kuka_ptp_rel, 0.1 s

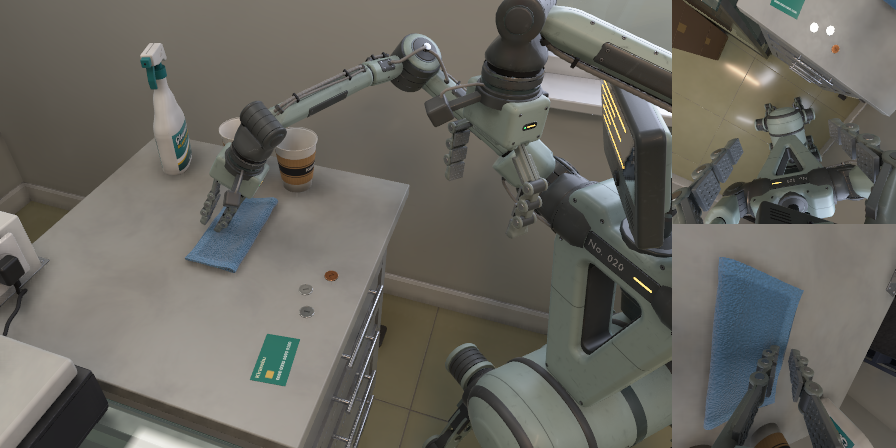R joints -40 136 40 78 100 -73 -28, 678 -434 33, 36 -30 -88, 67 -57 47, 17. L joints 160 2 -120 65 -19 106 -127, 405 -42 256, 0 0 -100, 0 -100 0, 116. Torso joints 205. Camera 807 368 690, -33 -68 -65, -90 43 0

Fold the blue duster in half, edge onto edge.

R: PTP_REL {A1 0.38, A2 0.26, A3 0.16, A4 -1.07, A5 1.05, A6 -1.29, A7 1.21}
R: GRIP(16.8)
